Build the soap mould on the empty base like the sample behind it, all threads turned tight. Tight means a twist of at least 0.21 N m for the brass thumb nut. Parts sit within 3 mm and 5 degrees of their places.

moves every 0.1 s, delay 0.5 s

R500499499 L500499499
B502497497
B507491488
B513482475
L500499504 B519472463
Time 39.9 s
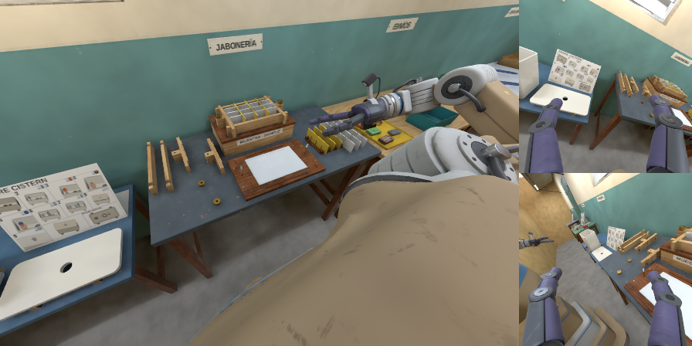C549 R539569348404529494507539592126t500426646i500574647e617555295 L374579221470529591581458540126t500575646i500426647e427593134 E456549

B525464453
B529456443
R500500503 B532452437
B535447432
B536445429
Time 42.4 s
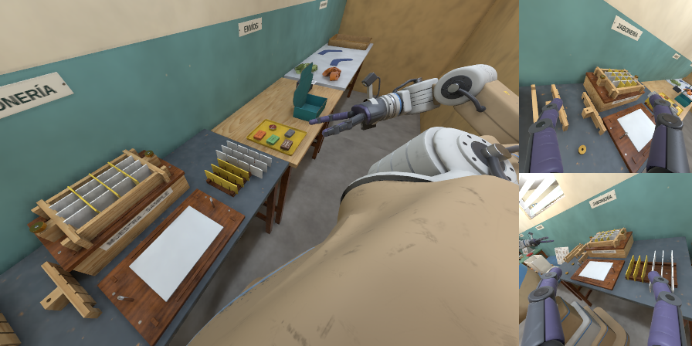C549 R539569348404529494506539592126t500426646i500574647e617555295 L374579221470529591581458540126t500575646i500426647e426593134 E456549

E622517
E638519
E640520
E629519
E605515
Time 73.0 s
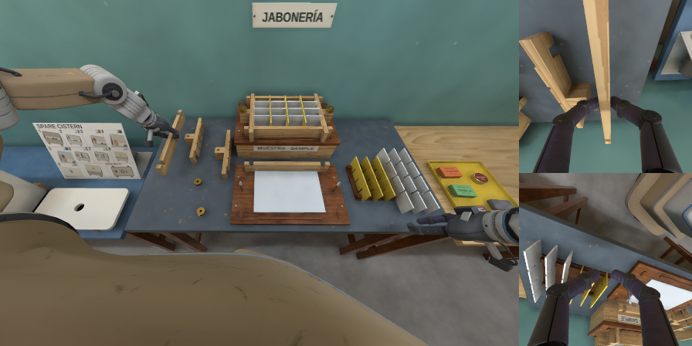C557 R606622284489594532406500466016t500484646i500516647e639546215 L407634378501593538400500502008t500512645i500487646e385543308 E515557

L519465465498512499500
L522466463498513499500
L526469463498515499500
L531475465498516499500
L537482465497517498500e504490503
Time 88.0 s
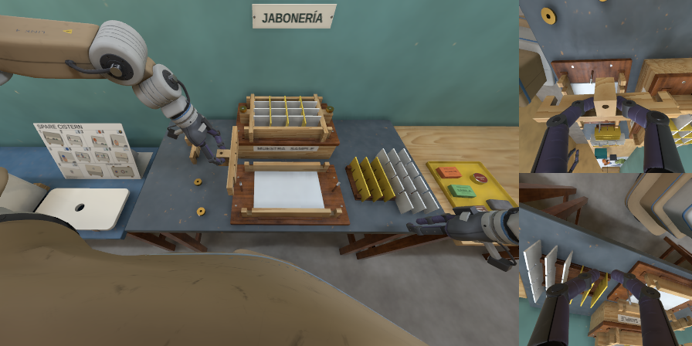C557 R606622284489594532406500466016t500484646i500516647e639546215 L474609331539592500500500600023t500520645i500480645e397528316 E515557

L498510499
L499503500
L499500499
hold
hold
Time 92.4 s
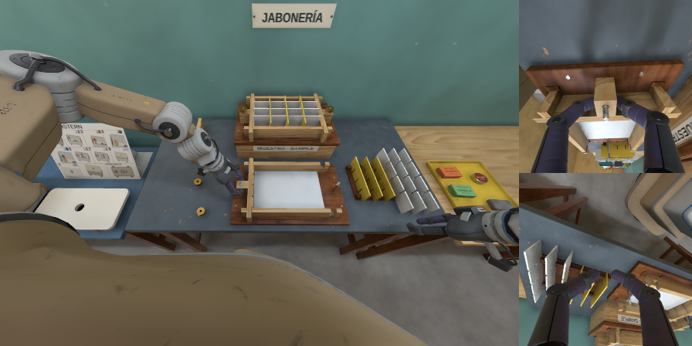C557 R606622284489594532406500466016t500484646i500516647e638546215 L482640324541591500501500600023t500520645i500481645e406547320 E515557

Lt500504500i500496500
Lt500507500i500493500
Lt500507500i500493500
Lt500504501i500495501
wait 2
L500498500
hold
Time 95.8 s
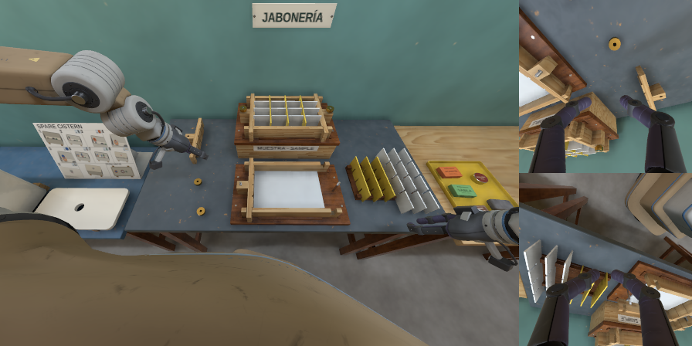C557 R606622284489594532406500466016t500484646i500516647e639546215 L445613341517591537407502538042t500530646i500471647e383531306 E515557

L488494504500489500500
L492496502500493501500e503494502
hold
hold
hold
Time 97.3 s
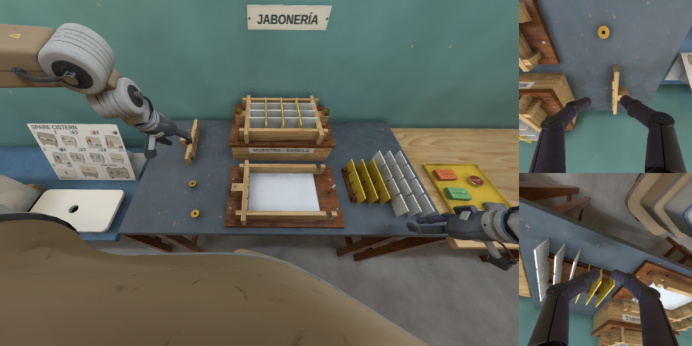C557 R607622284489594532406501466016t500484646i500516647e641547216 L433608347502592539400503499042t500530646i500471647e385527307 E515557

B518479500
B508491500
hold
hold
hold
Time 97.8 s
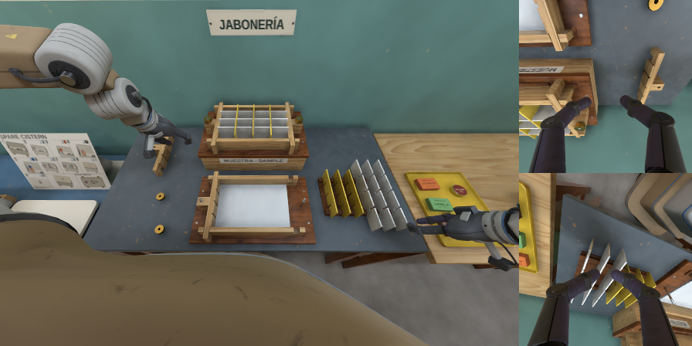C557 R606622283488594532406500466016t500484646i500516647e638546214 L432608346502592539400502499042t500530646i500471647e381527305 E515557

hold
hold
hold
hold
hold
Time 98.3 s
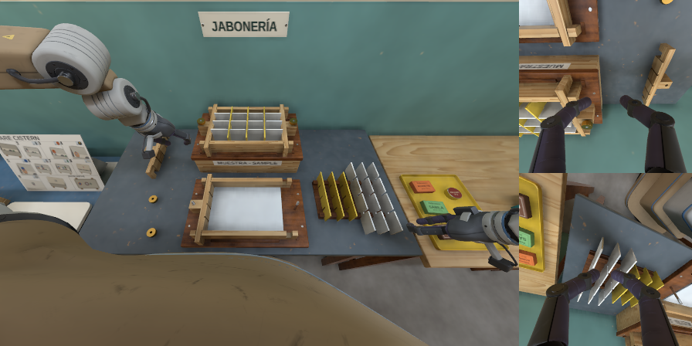C557 R606622284489594532406500466016t500484646i500516647e639546215 L432608346502592539400503499042t500530646i500471647e383527306 E515557

hold
L497500500500498500500
L494502502500495500500
L490504504500490500500
L486506505500487500500
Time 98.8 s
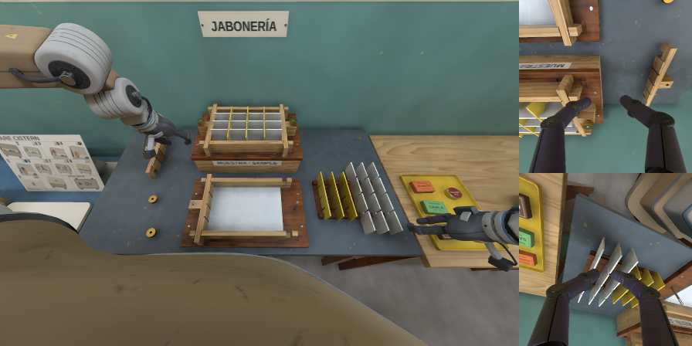C557 R606622284489594532406500466016t500484646i500516647e639546215 L432608346502592539400502499042t500530646i500471647e383527306 E515557

L483508507500484500500
L481509508500482500500
L480509508500481500500
L479509509500480500500
L478510509500480500500
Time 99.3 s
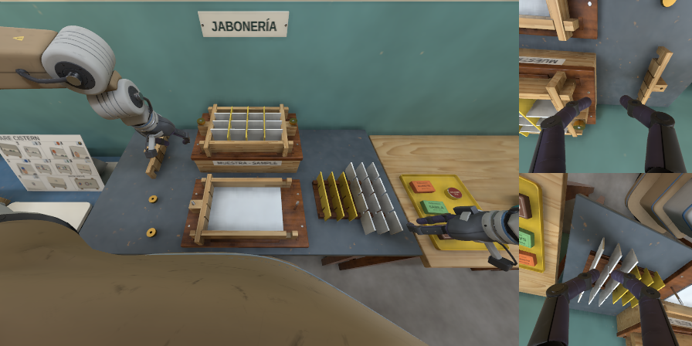C557 R606622284489594532406500466016t500484646i500516647e639546215 L428610348497592539401502486042t500530646i500471647e383528306 E515557

L479510509500481500500
L479510509500481500500
L479510509500480501500
L479510509500480501500e510503508
L480510509500481500500e510504508
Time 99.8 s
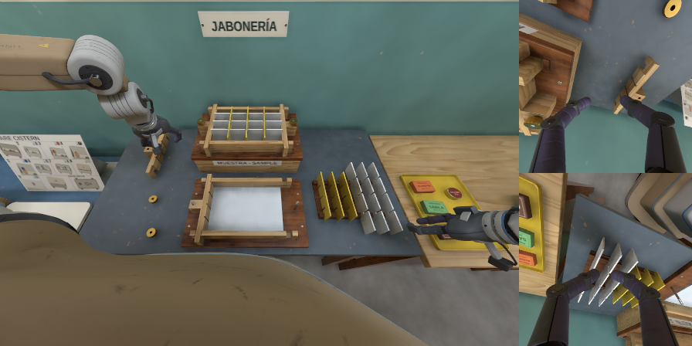C557 R606622284489594532406500466016t500484646i500516647e639546215 L417616353484592535412502452042t500530646i500471647e385531308 E515557

L479510509500481500500e511504508
L479511509500481500500
L479510510500481500500
L479510509500480500500
L479511509500481500500
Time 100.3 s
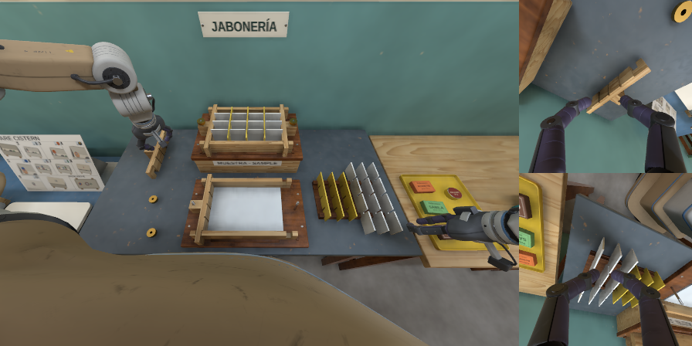C557 R606623284489594532406500466016t500484646i500516647e639546215 L406623359472593525435501424042t500530646i500471647e389534311 E515557

L479512509500481501500
L480511509500481501500
L480511509501481500500
L482509507501484500500
L485507505500487501500
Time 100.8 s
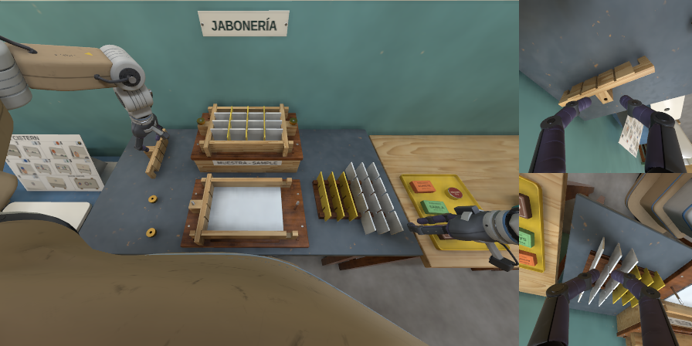C557 R606622284489594532406500466016t500484646i500516647e639546215 L394629364465593512467500406042t500530646i500471647e395538315 E515557

L490504504500492501500
L495502502501495500500
L497500500
hold
hold
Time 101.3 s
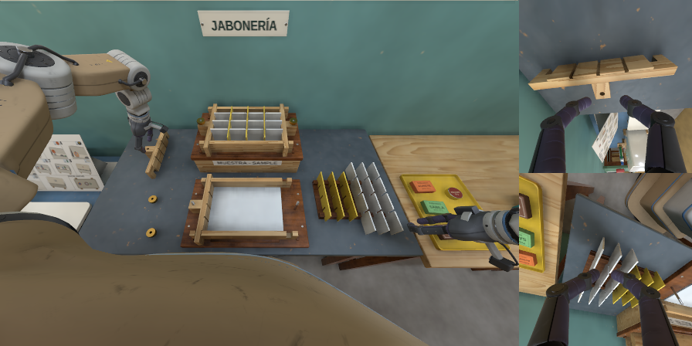C557 R606622284489594532406500466016t500484646i500516647e639546215 L384635368463593500499499400042t500530646i500471647e408546321 E515557

hold
hold
hold
L499498496
hold
L500498497
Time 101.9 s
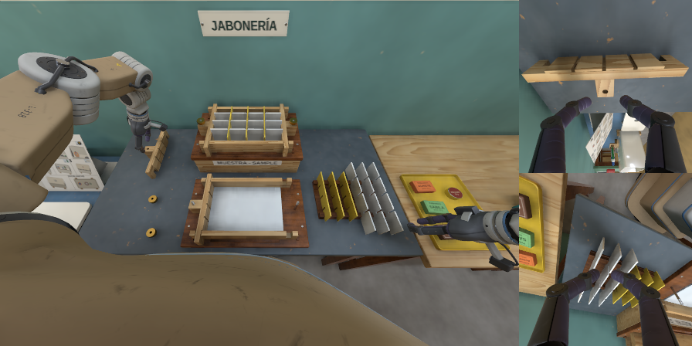C557 R606622284489594532406500466016t500484646i500516647e639546215 L383636370463593499503500400042t500530646i500471647e411549321 E515557

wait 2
L501504498
L501510499
L501514499500500501500
L501514499
L500512497
L500510497
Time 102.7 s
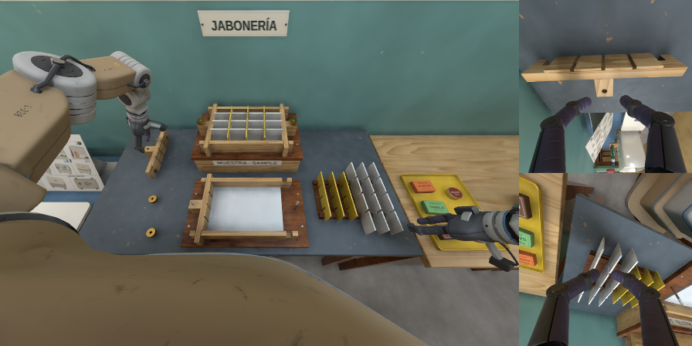C557 R606622284489594532406500466016t500484646i500516647e639546215 L383636369463593499503500400042t500530646i500471647e411549321 E515557

hold
L500500498
hold
Lt500488500i500512500
Lt500492498i500510498
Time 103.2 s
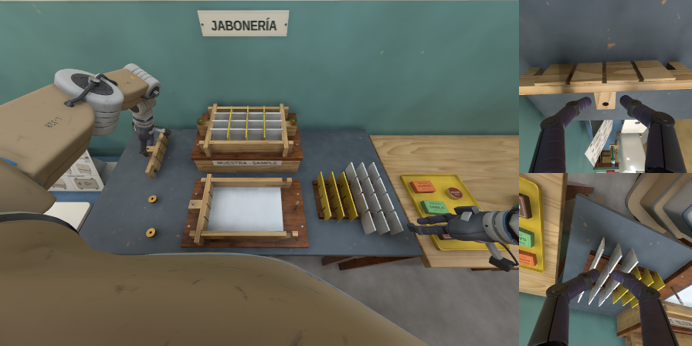C557 R606622284489594532406500466016t500484646i500516647e639546215 L383643369462593499503500400042t500530646i500471647e418558321 E515557

Lt500496500i500504500
Lt500497499i500503499
Lt500486496i500518494
Lt500476490i500532485
Lt500472486i500538479
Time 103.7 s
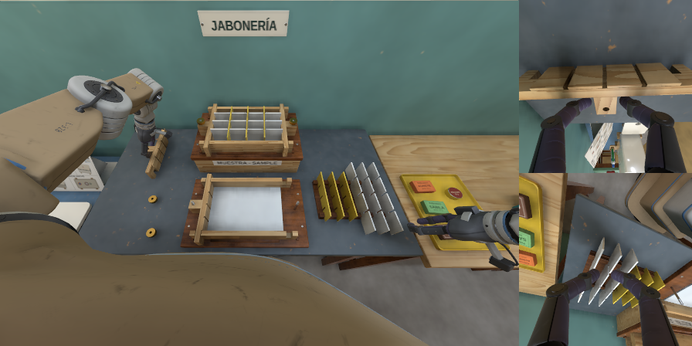C557 R606622284489594532406500466016t500484646i500516647e639546215 L383644370462592499503500400031t500524647i500476647e419558321 E515557

Lt500474487i500537480
L500495497t500475488i500537481
L500490497
L499485497
L500480497
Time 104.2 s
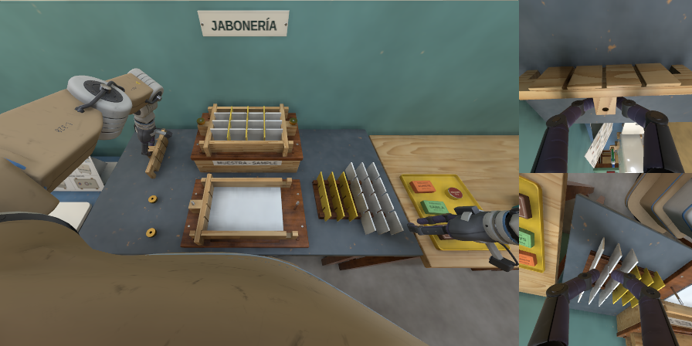C557 R606622284489594532406500466016t500484646i500516647e639546215 L383644370462592499503500400024t500520645i500480646e419558321 E515557

L500479497
L500481497
L500487497
L501493497
L500497497
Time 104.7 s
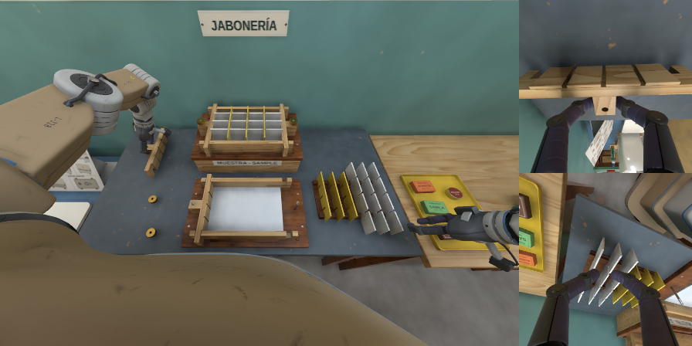C557 R606622284489594532406500466016t500484646i500516647e639546215 L383640370462592499503500400023t500519645i500480646e414553321 E515557

hold
hold
hold
L502494494499502499500
L506488492499505499500
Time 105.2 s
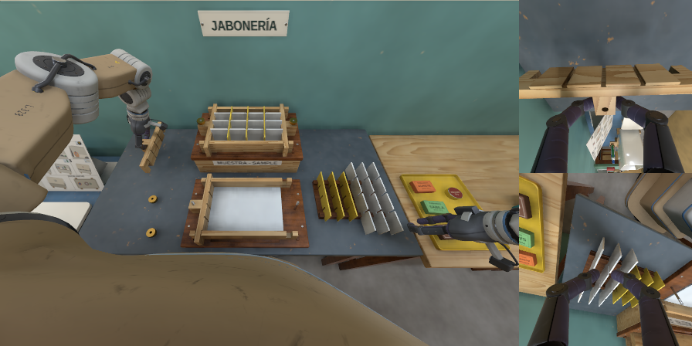C557 R606622284489594532406500466016t500484646i500516647e639546215 L383634370462592499503500400023t500519645i500480646e411548321 E515557

L510480490500510500500
L512474487500513500500
Re500501502 L515468484500516500500e473472487
L517466483499518499500e480469488
L518465482499518499500e485467488
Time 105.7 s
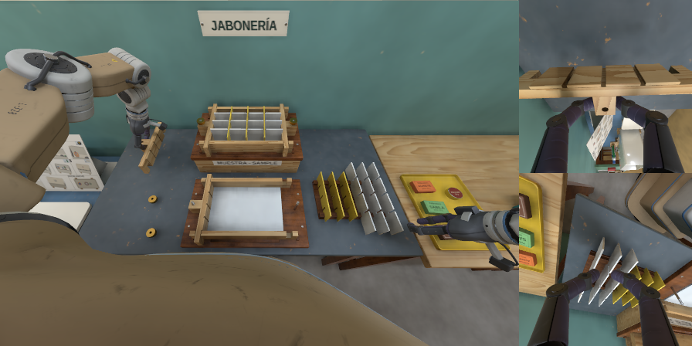C557 R606622284489594532406500466016t500484646i500516647e639546214 L384632368462593499499499400023t500519645i500480646e407545320 E515557

L518466482499518500500e489469488
L519468482498518500500e493471489
L520470482498519500500e495473489
L521474482498519500500e497476490
L523478483498519500500e500478492
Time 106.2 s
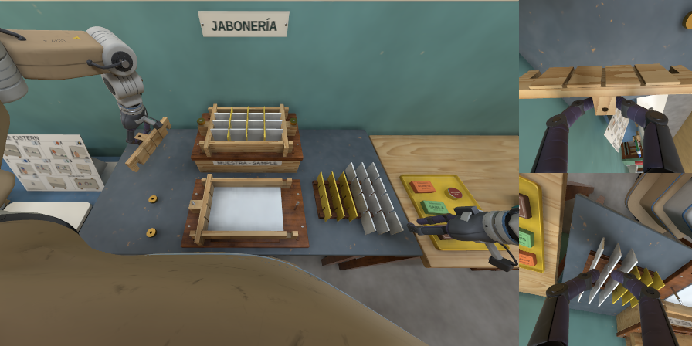C557 R606622284489594532406500466016t500484646i500516647e639546215 L393616361464593511469500405023t500519645i500480646e392530313 E515557

L525483484498518499500e502482494
L526486485498518499500
L527489485499519500500
L528492485499519500500t500476489i500536481
L530495485499519499500
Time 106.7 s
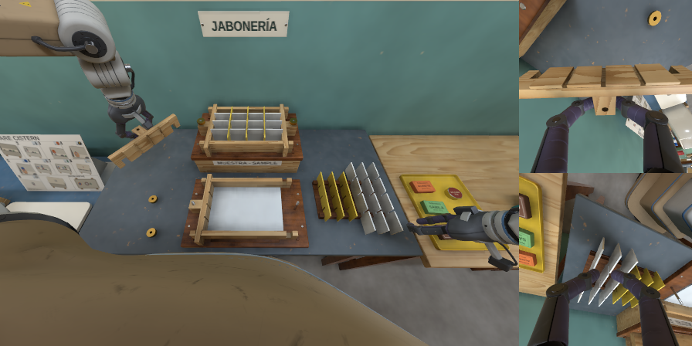C557 R606622284489594532406500466016t500484646i500516647e639546215 L404602353470593522438498421023t500519645i500480646e389517307 E515557

L530497486498518499500
L530499486499518500500
L531500486499519500500
L532502486499519499500e515493506
L532503487499519499500e517494507
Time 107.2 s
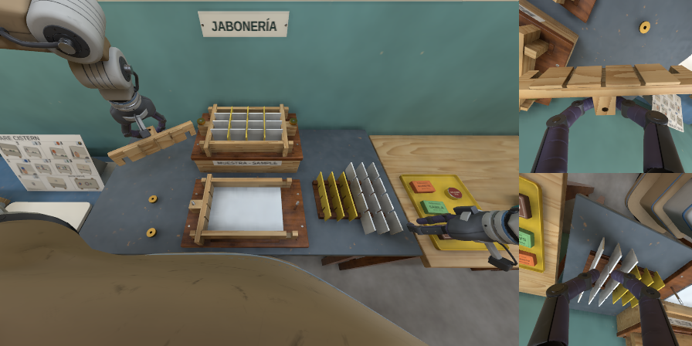C557 R606622284489594532406500466016t500484646i500516647e639547215 L419598345479593530415498448023t500519645i500480646e390512306 E515557

L533504487499519499500
L533504487499519499500
L532504487499519500500
L532505487499519500500
L533504487499519499500
